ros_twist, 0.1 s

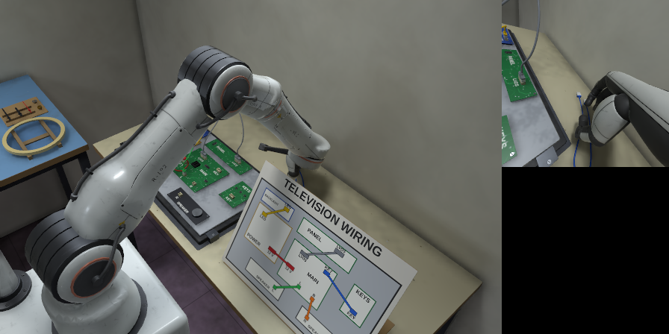R 740 194 39, 1 19 -98, 81 57 12, 13, tips 24 42 155, 25 91 157, 9 62 105, -14 57 93, -31 55 85. Base. Camera 9 -507 967, 47 58 -67, 78 -63 0

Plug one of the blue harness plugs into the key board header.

twist: {linear: {x: 0.059, y: 0.139, z: 0.015}, angular: {x: 0.41, y: 0.19, z: -0.98}}
gripper: {position: 0.013}
thumb: {thumb_x: 0.000, thumb_y: 0.000, thumb_z: 0.000}
index: {index_x: 0.000, index_y: 0.000, index_z: 0.000}
middle: {middle_x: 0.000, middle_y: 0.000, middle_z: 0.000}
ring: {ring_x: 0.000, ring_y: 0.000, ring_z: 0.000}
little: {little_x: 0.000, little_y: 0.000, little_z: 0.000}
cmd_vel: {linear: {x: 0.000, y: 0.000}, angular: {z: 0.00}}
